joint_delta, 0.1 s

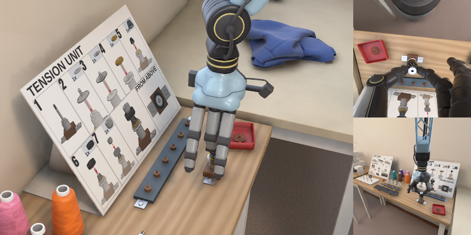R joints 28 35 24 119 153 -31 112, 614 -80 97, 0 0 -100, 12 99 0, 19, tips 0 -22 176, 30 95 176, 0 21 178, -30 95 176. Torso joints 480. Camera 532 808 778, 15 -80 -58, -98 -20 2

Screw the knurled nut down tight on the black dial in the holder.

R555516568502424484288501t500500500i500500500m500501500r500500500
